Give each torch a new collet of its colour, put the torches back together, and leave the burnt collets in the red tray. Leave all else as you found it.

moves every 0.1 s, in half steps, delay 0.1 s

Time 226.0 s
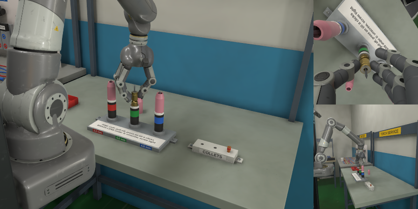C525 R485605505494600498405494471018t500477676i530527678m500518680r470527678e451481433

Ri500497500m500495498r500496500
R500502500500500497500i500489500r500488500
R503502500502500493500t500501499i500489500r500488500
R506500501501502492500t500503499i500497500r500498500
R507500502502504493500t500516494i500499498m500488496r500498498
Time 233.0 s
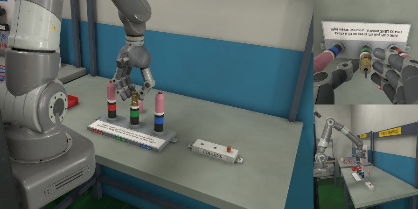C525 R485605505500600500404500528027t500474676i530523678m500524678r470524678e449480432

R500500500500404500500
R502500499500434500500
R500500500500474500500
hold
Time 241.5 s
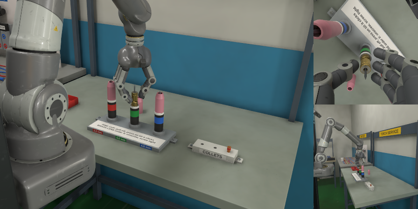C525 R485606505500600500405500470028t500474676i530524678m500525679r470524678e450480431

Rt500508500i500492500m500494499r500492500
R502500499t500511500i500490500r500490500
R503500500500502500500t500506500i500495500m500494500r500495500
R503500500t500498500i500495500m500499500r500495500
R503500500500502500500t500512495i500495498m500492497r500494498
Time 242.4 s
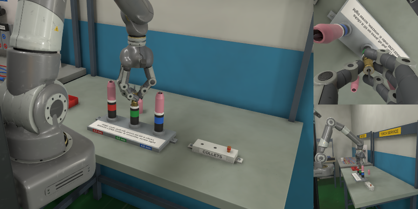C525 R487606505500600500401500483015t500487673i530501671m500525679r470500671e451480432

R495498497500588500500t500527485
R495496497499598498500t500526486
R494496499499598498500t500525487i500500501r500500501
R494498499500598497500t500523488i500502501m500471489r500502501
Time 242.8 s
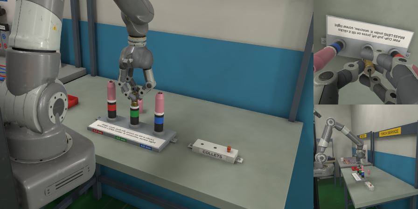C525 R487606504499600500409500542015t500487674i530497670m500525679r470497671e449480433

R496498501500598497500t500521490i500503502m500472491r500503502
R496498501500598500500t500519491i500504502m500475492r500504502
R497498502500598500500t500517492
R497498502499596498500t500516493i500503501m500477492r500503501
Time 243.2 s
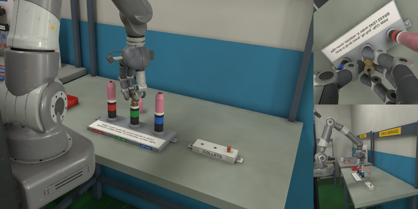C525 R485606503499600500471500596015t500486674i530501673m500525679r470501673e447480432

R497498502499596498500t500515493i500503501r500503501
R500500503500598500500t500514494
R500500503500598500500t500513494i500502501m500478493r500502501
R500500503499600498500
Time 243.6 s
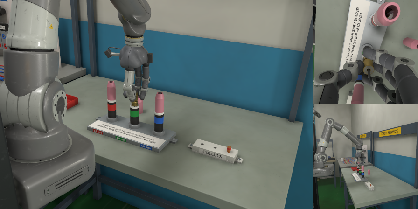C525 R484606504500600500542500591016t500485675i530504674m500524679r470503674e445480433

R500500503499602498500e485502510
R501500502500602500500
R501500502500602500500
R501500502500602500500
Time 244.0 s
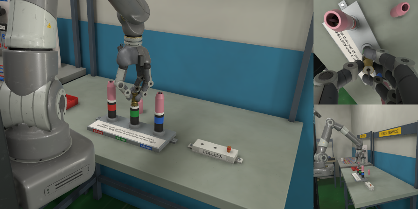C525 R484606505500600500594500535016t500485675i530504674m500524679r470504674e442480435

R503500500498602501500
R503500500498602501500
R503500500500602500500
R503500500500602500500t500515493i500499500m500478492r500499500
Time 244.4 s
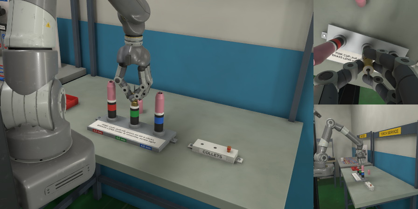C525 R484606506500600500591500460016t500484675i530504674m500523679r470504674e440481437

R504500499500604500500e480506513
R504500499500606500500
R503500498500606500500
R503500498498606501500
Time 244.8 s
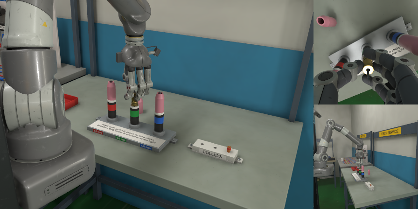C525 R485606506500600501544500410016t500484675i530504674m500523679r470503674e437482439

R503500498498608501500t500514494i500501500r500501500
R503500498500610500500m500479492
R500500497500590500500t500514495m500479493
R499500498500544500500t500514494
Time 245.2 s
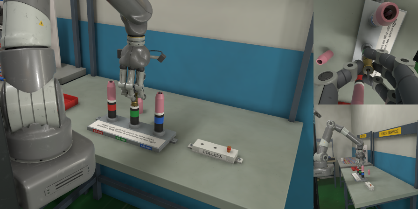C525 R486606506500600500460500408016t500484675i530504674m500523679r470504674e431483443

R499500498500510500500t500515494m500479492
R499500498500500500500
hold
Rt500508497m500488496
R496500498t500501500m500499500
R496500495500498500500t500499500i500501500m500501500r500501500
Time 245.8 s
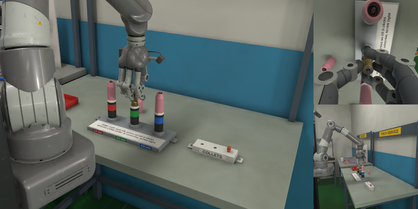C525 R486606506500600500455500411016t500484676i530504674m500523679r470504674e431484443

R495500494t500498500i500503500m500503500r500503500
R495502494500492500500t500497499i500505500m500504499r500505500
R496502495500480500500t500494499i500512501m500507499r500512501
R498500497500456500500t500494499i500514503m500503500r500514503
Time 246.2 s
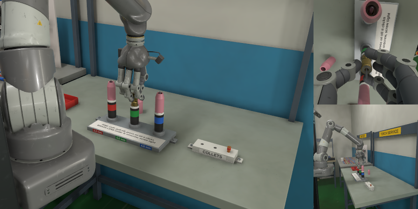C525 R485606505500600500459500409025t500478676i530508674m500527679r470508674e431483441

R502500499500424500500t500494499i500512503m500498500r500512503
R502500499500402500500t500497500i500508503m500495500r500508503
R500500500500394500500t500500501r500505501
R500498500500394500500i500503501r500503501
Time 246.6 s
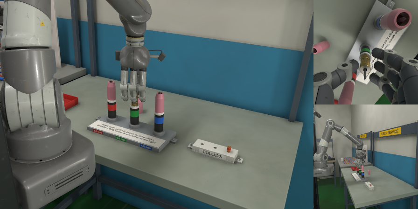C525 R485606505500600500519500402030t500473675i530522678m500526678r470522678e436482439

R500498500500398500500t500501500
R500500500500398500500
R500500500500398500500
R500500500500400500500
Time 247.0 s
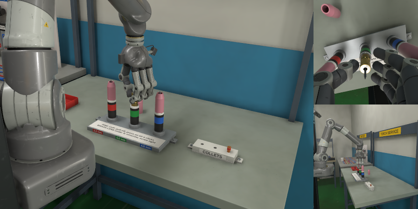C525 R485606504500600500583500445027t500474676i530524678m500524678r470524678e440481437

R500500500500400500500
R500500500501400502500
R500500500501400502500
R502500499500400500500
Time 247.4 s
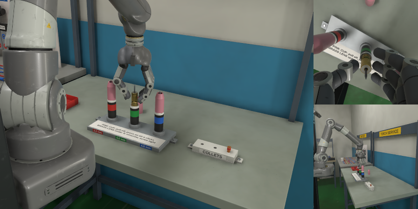C525 R485606505500600500598500518027t500474676i530524678m500524678r470524678e443480435

R500500500500400500500
R500500500500400500500
R500500500500398500500e503500500
R500498500500400500500
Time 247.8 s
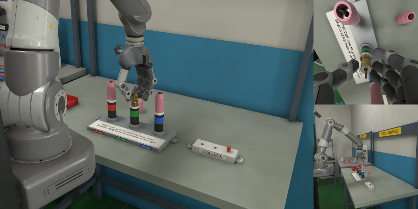C525 R485606505500600500557500582027t500474676i530524678m500524678r470524678e445480434

R500500500500400500500
R502500499500400500500
R502500499500400500500
R500500500500400500500
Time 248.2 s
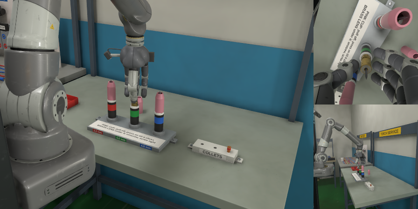C525 R485606505500600500484500599027t500474676i530524678m500524678r470524678e447480433

R500500500500400500500
R500498500500400500500
R500498500500400500500
R500500500500400500500
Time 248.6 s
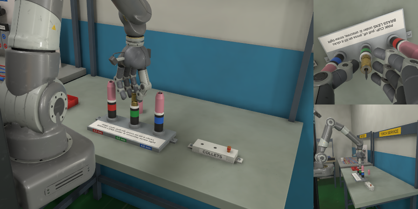C525 R485606505500600500426500567027t500474676i530524678m500524678r470524678e448480433

R500500500500400500500
R500500500500400500500
R500500500500406500500
R500500500500442500500
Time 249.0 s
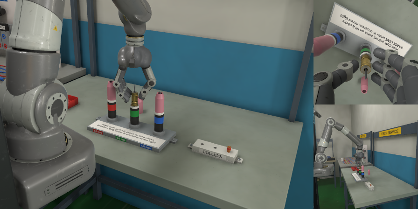C525 R485606505500600500401500487027t500474676i530524678m500524678r470524678e450480432

R500500500500480500500
hold
hold
R502500499500502500500t500504500i500496500m500495500r500496500
Rt500510500i500490500m500489500r500495500
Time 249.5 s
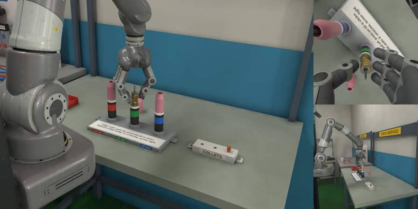C525 R485606505500600500405500470027t500474676i530524678m500524678r470524678e451480432

R503500500500502500500t500510500i500495500m500494500r500495500
Rt500505500i500495500m500499499r500495500
R504500502500502500500t500498500i500496500r500495500
R504500502500504500500t500507497i500497499m500493498r500497499
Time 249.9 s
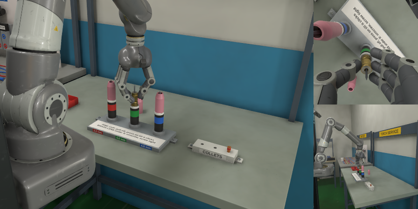C525 R486606505500600500404500471018t500480676i530517678m500521679r470517678e451480432

R504500502500514500500t500521491i500491496m500484495r500491496
R503500500500530500500t500533483i500485493m500478492r500486493
R502500499500560500500t500534481i500485493m500474490r500485493
R498500497500588500500t500530483i500490496m500472489r500491496
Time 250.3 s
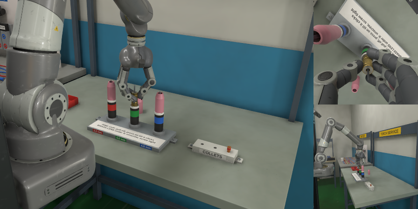C525 R487606505500600500401500489015t500486674i530504673m500524679r470506673e451480432

R495498497500598500500t500527485i500497499m500470489r500497499e483498501
R493498498499598498500t500523487i500501501m500473491r500501501
R494498499499598498500t500520490i500504502m500475492r500503502
R494498499500596497500t500518492m500477493r500504503
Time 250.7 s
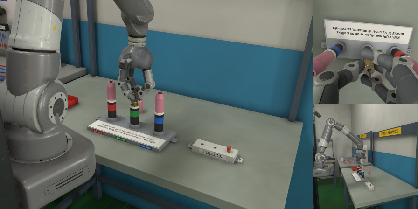C525 R487606504499600500414500551014t500487674i530499671m500525679r470500671e449480433

R496498501500596497500t500516492i500504502m500476492r500504502
R496500501500598500500t500515493i500503502r500504502
R497500502500598500500t500514494i500503502m500478493
R497500502499596498500t500513494i500503501r500503501
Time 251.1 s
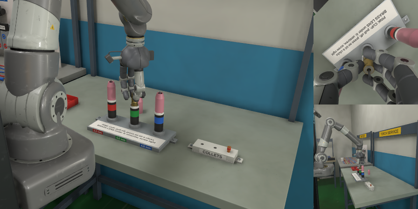C525 R485606503500600500480500598015t500486675i530504674m500524680r470505674e446480433

R497500502499596498500t500513494
R498500501500598500500t500512495i500502501m500480494r500502501
R498500501500600500500
R500500503500600500500t500513494m500479493
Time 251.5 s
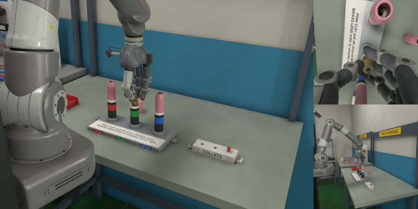C525 R484606504500600500551500586015t500485675i530506675m500524680r470508675e445480433

R500500503498602501500m500480493
R500500503498602501500e484504512
R501502502500600500500t500512495
R501500502500600500500
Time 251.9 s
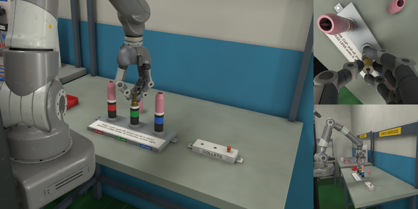C525 R484606505500600500597500525015t500484675i530507675m500523680r470508675e442480435

R501500502500600500500
R501502502500600500500i500501500m500481494r500501500
R503500500500602500500t500512495
R503500500498604501500
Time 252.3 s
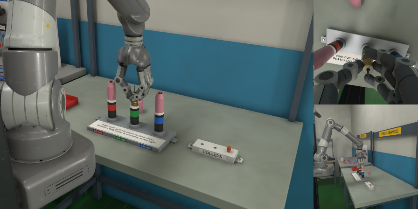C525 R484606505500600501587500451015t500484676i530507675m500523680r470508675e439481437

R503502500498604501500
R503502500500604500500t500513494i500499499m500481493e477506516
R502500499500606500500
R503502498500606500500t500514494m500480493r500499500
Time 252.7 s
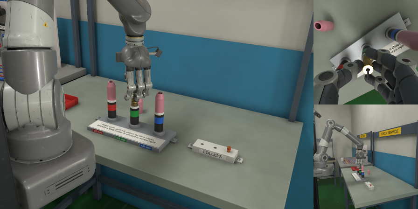C525 R485606506500600500526500403015t500484676i530507675m500523680r470509675e435482440

R503502498500608500500t500515493r500498499
R502500499500588500500t500517493i500498500m500479493r500497499
R502500499500546500500r500498499
Rt500516493
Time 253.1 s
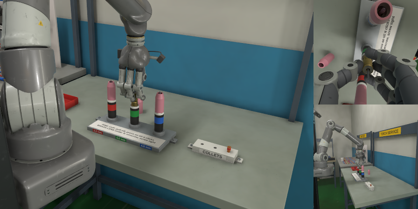C525 R486606506500600500457500410015t500484675i530506674m500523680r470507675e431484443

Rt500514494i500501500m500479493
Rt500513495m500481494r500501501
R499500498t500507497i500501500m500489497r500501500
Rt500501500i500499500m500499500r500500499
R498502497500498500500t500499500i500501500m500501500r500501500
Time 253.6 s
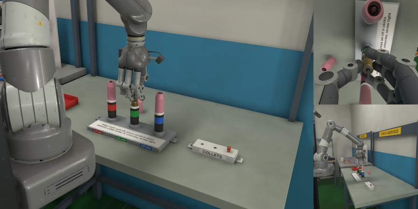C525 R486606506500600500455500410016t500484676i530506674m500523680r470507675e431484443

R495502494t500498499i500502500m500503499r500503500
R497502492500492500500t500497499i500504500m500504499r500504500
R498500494500480500500t500494499i500511501m500506499r500509501
R499500498500458500500t500493500i500513503m500502500r500512503
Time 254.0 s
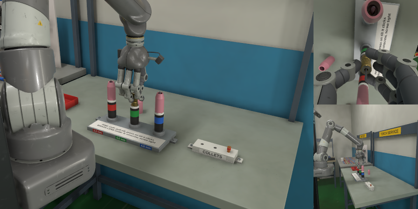C525 R485606505500600500463500407027t500478676i530510675m500527679r470511674e432483441

R500500500500426500500t500494500i500512503m500498500r500511503
R500500500500402500500t500497500i500508502m500496499r500507502
R500500500500396500500t500499500r500504501
R500500500500396500500t500501500
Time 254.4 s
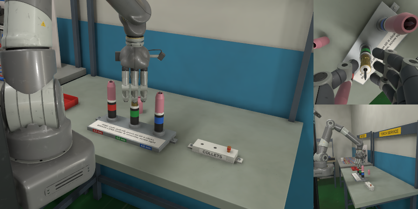C525 R485606505500600500528500404029t500473676i530522677m500525678r470522677e436482439

R500498500500396500500i500502501m500499500r500502501
R500498500501398502500
R500500500500400500500
R500500500500400500500
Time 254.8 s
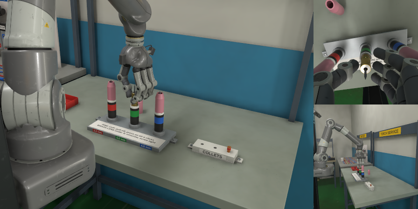C525 R485606505500600500583500444028t500473676i530524678m500525678r470524678e439481437

R500500500500400500500
R502500499500400500500
R500500500500400500500
R500500500500400500500
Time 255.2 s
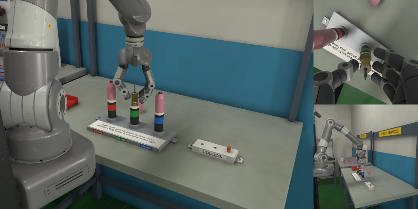C525 R485606505501600500598499518028t500474676i530524678m500524678r470524678e442481435

R500500500498398501500
R500500500498400501500
R500500500501400502500
R502500499501400502500
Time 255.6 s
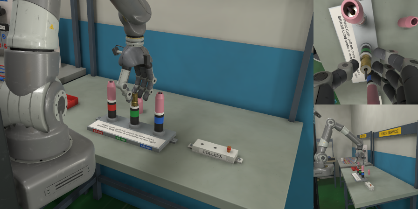C525 R485606505500600500549500587028t500474676i530524678m500524678r470524678e446480434

R502498499500400500500e502500499
R500500500500400500500
R497500500500398500500
R502500499500398500500
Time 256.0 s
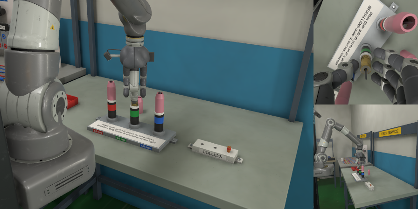C525 R485606505500600500474500597028t500474676i530524678m500524678r470524678e447480433

R502500499500400500500
R500500500500400500500
R500498500500400500500
R500498500500400500500
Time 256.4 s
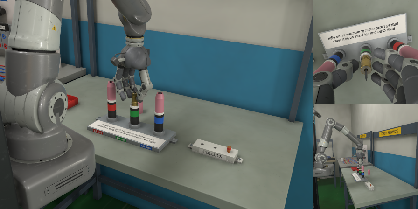C525 R485606505500600500414500551028t500474676i530524678m500524678r470524678e449480432

R500500500500400500500
R500500500500400500500
R500500500500406500500
R500500500500442500500
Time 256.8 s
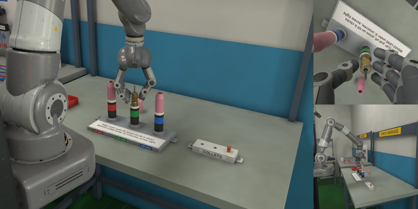C525 R485606505500600500401500487028t500474676i530524678m500524678r470524678e450480432

hold
R500500500500498500500
hold
Rt500504500i500495500m500495500r500496500
Rt500505500i500494500r500495500
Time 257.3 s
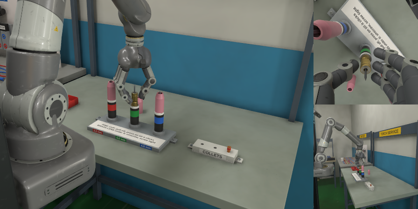C525 R485606505500600500405500470027t500474676i530524678m500524678r470524678e451480432

R501500502t500505500i500494500m500495500r500495500
R503500500500502500500t500505500i500494500m500495500r500495500
R504500502t500499500i500494500m500499500r500495500
R507500502t500499500i500494500r500495500
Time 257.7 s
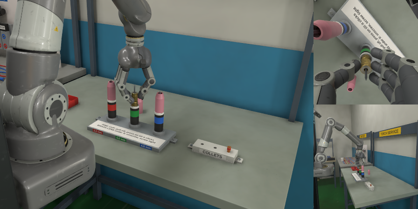C525 R485606505500600500404500471019t500478676i530517678m500521679r470518678e451480432

R507500502500504500500i500494500r500495500
R506500501500516500500i500494500r500494500
R504500499500530500500i500494500r500494500
R503500498500560500500r500494500
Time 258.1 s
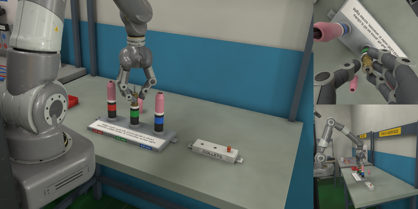C525 R486606505500600500402500479023t500477676i530509679m500524679r470511678e451480432

R503500498502588499500t500513495i500494497m500490497r500494497
R500500497502598499500t500527488i500488493m500482494r500489494
R500500497500598500500t500534481i500483490m500476490r500485491
R500500497500598500500t500529483i500488493m500475490e487498506
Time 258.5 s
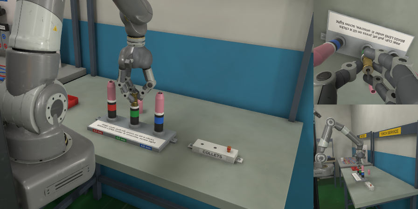C525 R486606504500600500409500542015t500485674i530499674m500524679r470501674e450480432

R496498498500598500500t500527485i500493497m500471489r500493497
R493498501500598500500
R494498502499598498500t500525486m500469488
R495498504499598498500
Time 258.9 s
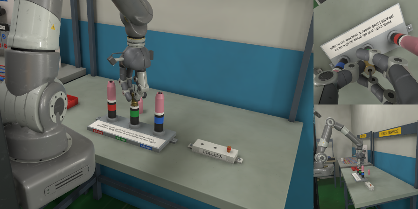C525 R486606503499600500462499592015t500488672i530490669m500526679r470492670e447480432

R495498504499598498500
R498498504500598500500
R499498506500598500500
R499498506499596498500
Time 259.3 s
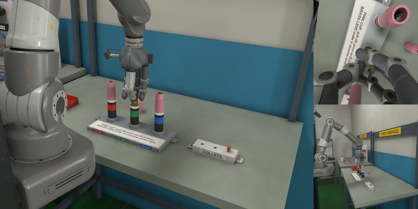C525 R484606503500600501534500594015t500488673i530489669m500526679r470492670e445480433

R499498506499598498500
R502498506498600501500
R504498505498600501500
R504498505500602500500e485504510
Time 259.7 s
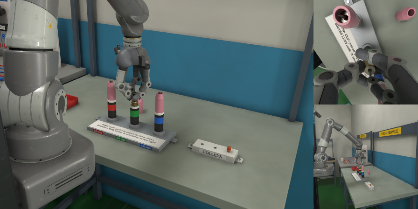C525 R483606504500600500589500546015t500488673i530489669m500526679r470492670e443480434

R505498503500602500500
R505498503500602500500
R506498501498602501500
R506498501500604503500i500499500m500468488r500499500
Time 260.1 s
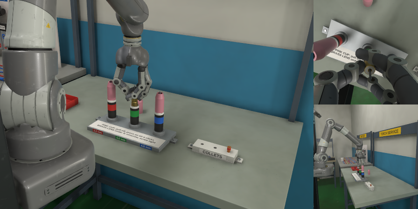C525 R483606506501600500596499471015t500488673i530489669m500526679r470492670e440481437

R507498499501604502500
R506498498500606500500
R505498496500608500500
R503498495498608501500e477506513
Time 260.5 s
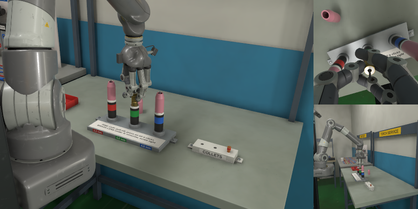C525 R485606507500600500547500412014t500488673i530488669m500526680r470491670e437482439

R506498495501608502500t500525487m500467487
R509500493500612500500
R511500491500596500500
R509500493500552500500t500525486m500467487
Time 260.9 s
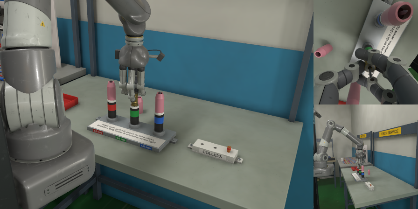C525 R485606507500600500477500403014t500488673i530488669m500526680r470491670e433483442

R508500491500516500500
hold
Rt500524487
Rt500515493m500479493
